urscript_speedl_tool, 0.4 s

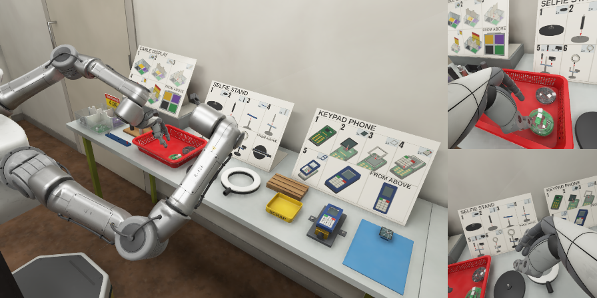R -5 466 874, -33 71 63, 88 0 47, 16, tips 16 35 134, 26 67 135, 7 67 135, -11 43 71. L -209 616 1058, 45 89 -1, -2 0 -100, 22, tips 14 -24 134, 16 -77 136, 7 -47 80, -11 -43 71. Base. Camera 705, 3 52 85, 100 -5 0

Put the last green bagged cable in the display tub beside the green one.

speedl(in_tool([0.000, 0.000, 0.000, 0.00, 0.00, 0.00]), a=5) # right
rq_move(217) # right
set_thumb([0.000, 0.000, 0.000]) # right
set_index([0.000, 0.000, 0.000]) # right
set_middle([0.000, 0.000, 0.000]) # right
set_ring([0.000, 0.000, 0.000]) # right
speedl(in_tool([0.010, 0.007, 0.035, 0.00, 0.00, 0.00]), a=5) # left
rq_move(202) # left
set_thumb([0.000, 0.000, 0.000]) # left
set_index([0.000, 0.000, 0.000]) # left
set_middle([0.000, 0.000, 0.000]) # left
set_ring([0.000, 0.000, 0.000]) # left
set_base([0.000, 0.000, 0.000])
